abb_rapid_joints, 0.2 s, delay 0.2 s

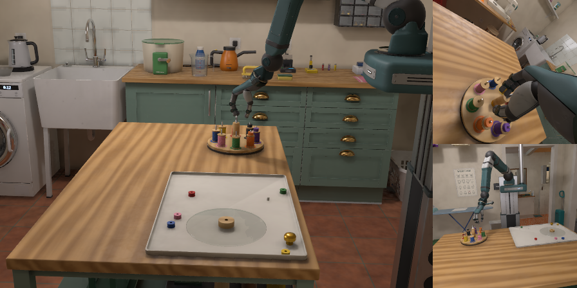R joints 33 57 107 -21 0, 533 -286 1013, 0 -1 -100, 84 -54 1, 32, tips 15 24 124, 24 71 125, 6 70 125. Torso joints 911. Base. Camera 399 1516 1469, 12 -94 -31, -99 -13 2
MoveAbsJ [32.7,56.5,107.4,-21.3,-0.4], vmax, fine, tool0;
g_MoveTo 31.9;
Set_thumb [14.7,23.5,123.9];
Set_index [23.9,70.5,125.3];
Set_middle [6.2,70.3,125.1];
Set_torso [911.1];
Set_base [0.0,0.0,0.0];

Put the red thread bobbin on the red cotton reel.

MoveAbsJ [22.2,57.9,110.2,-25.2,-0.1], vmax, fine, tool0;
g_MoveTo 32.0;
Set_thumb [14.8,23.4,123.9];
Set_index [23.9,70.6,125.2];
Set_middle [6.2,70.8,125.1];
